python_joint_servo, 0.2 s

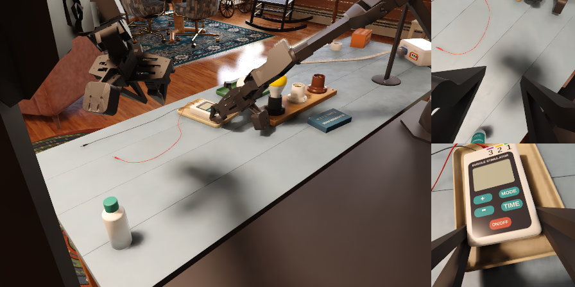R joints 42 42 84 125 -26 76, 560 -120 17, 67 12 -73, 18 -98 0, 64. L joints 33 6 96 18 56 145, 420 174 211, 18 -43 -88, -88 -48 5, 40. Camera -113 455 492, 65 -53 -55, -65 -76 -3
right.servo_j([0.729, 0.735, 1.464, 2.188, -0.451, 1.319])
right.gripper.move(0.064)
left.servo_j([0.574, 0.104, 1.673, 0.322, 0.974, 2.527])
left.gripper.move(0.040)

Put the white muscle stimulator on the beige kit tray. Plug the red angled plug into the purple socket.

right.servo_j([0.728, 0.735, 1.464, 2.195, -0.448, 1.316])
right.gripper.move(0.059)
left.gripper.move(0.039)
